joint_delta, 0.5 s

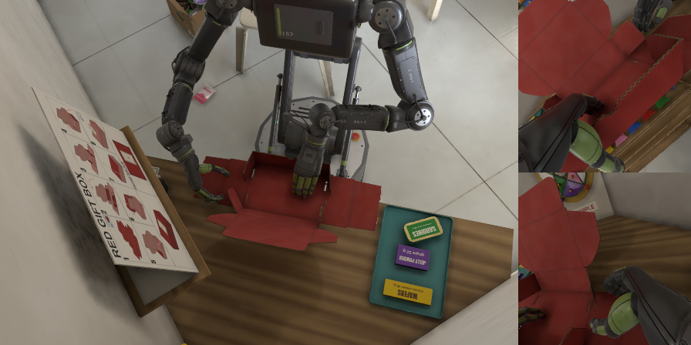R joints 21 30 -12 92 70 -65 35, 518 -161 904, -12 82 -55, 97 -1 -23, 56, tips 15 12 125, 21 82 125, 4 82 125, -13 83 121, -28 85 109. L joints 30 29 -58 121 9 -87 55, 413 66 854, 5 0 -100, -99 16 -5, 96, tips 15 9 123, 21 -106 124, 4 -106 125, -13 -106 122, -28 -103 103. Torso joints 450. Base. Camera 1025 225 2315, -37 -19 -91, -25 96 -9

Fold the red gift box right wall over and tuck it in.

R492485492533461502578490t501506499i500496500m500498500r500497500l500497500 L502497502481525498494499t501499500i500500500m500499500r500500500l500498500 B500500500
